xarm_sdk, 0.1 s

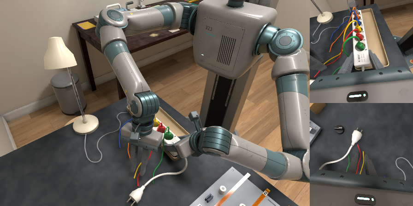R 693 67 35, 26 10 -96, 35 -94 0, 24. L 527 86 42, -13 -66 -74, -98 20 0, 55. Camera 953 383 708, -55 -51 -66, -68 73 0
right.set_servo_cartesian([693.4, 66.6, 34.7, -179.9, -16.1, 20.2])
right.set_gripper_position(162)
left.set_servo_cartesian([527.2, 86.3, 41.8, -179.7, -42.1, -101.6])
left.set_gripper_position(364)

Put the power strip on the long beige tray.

right.set_servo_cartesian([686.6, 67.2, 41.7, -180.1, -15.6, 19.8])
left.set_servo_cartesian([527.0, 85.9, 42.7, -179.8, -42.7, -101.6])
left.set_gripper_position(296)
